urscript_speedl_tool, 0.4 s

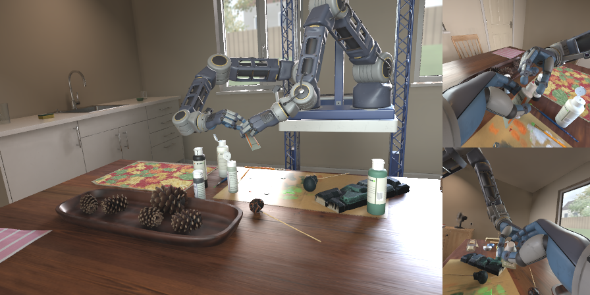R 53 185 1062, 90 44 -7, 25 -63 -73, 17, tips 13 19 104, 12 61 106, 5 37 62, -8 34 55. L 73 211 1042, -45 64 62, 80 -2 60, 26, tips 13 -19 104, 19 -56 105, 6 -58 106, -9 -36 47. Camera 416, -2 24 97, 100 7 0

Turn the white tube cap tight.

speedl(in_tool([0.037, 0.000, -0.037, 0.00, -0.62, 0.00]), a=5) # right
rq_move(201) # right
set_thumb([0.000, 0.000, 0.000]) # right
set_index([0.000, 0.000, 0.000]) # right
set_middle([0.000, 0.000, 0.000]) # right
set_ring([0.000, 0.000, 0.000]) # right
speedl(in_tool([0.000, 0.000, 0.000, 0.00, 0.00, 0.00]), a=5) # left
rq_move(220) # left
set_thumb([0.000, 0.000, 0.000]) # left
set_index([0.000, 0.000, 0.000]) # left
set_middle([0.000, 0.000, 0.000]) # left
set_ring([0.000, 0.000, 0.000]) # left
